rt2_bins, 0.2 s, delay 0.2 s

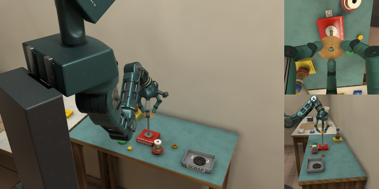R 496 221 167, -1 -1 -100, -95 30 0, 40, tips 0 -28 152, 25 14 152, -24 14 152. Base. Camera -330 -638 949, 59 64 -50, 73 -68 -2

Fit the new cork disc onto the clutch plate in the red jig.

0 128 128 120 128 128 128 212 128 128 128 128 128 128 128 128 128 128 128 128
